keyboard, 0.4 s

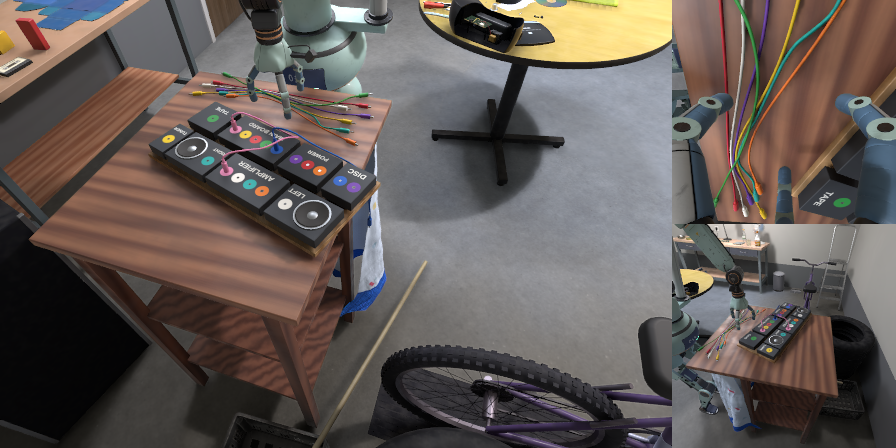R -165 564 872, 1 100 0, -66 0 -75, 122, tips 0 -68 147, 59 35 147, -60 36 146. Base. Camera 1478, -4 77 63, 100 5 0

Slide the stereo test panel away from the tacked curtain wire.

> a24 f1 s15 q1 x1
